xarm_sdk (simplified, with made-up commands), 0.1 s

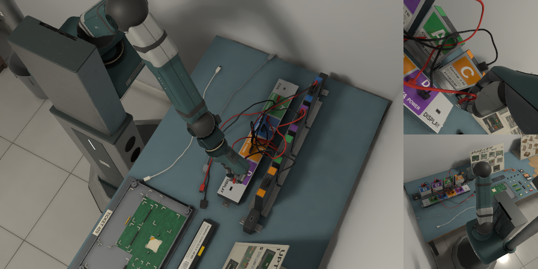R -88 -539 133, -23 -2 -97, 2 -100 1, 0, tips 15 38 124, 16 56 125, 7 44 63. Base. Camera -520 -782 1431, 35 28 -89, 49 -87 -7
arm.set_servo_cartesian([-88.2, -539.3, 132.8, 179.2, 13.2, 0.8])
arm.set_gripper_position(0)
arm.move_thumb(14.9, 38.4, 124.1)
arm.move_index(16.4, 55.5, 125.0)
arm.move_middle(6.6, 44.3, 62.9)
base.move(0.0, 0.0, 0.0)

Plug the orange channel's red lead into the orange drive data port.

arm.set_servo_cartesian([-94.2, -556.3, 174.6, 180.2, 13.0, 1.0])
arm.move_thumb(17.1, 55.8, 117.4)
arm.move_index(19.2, 40.4, 118.7)
arm.move_middle(6.5, 44.3, 62.8)
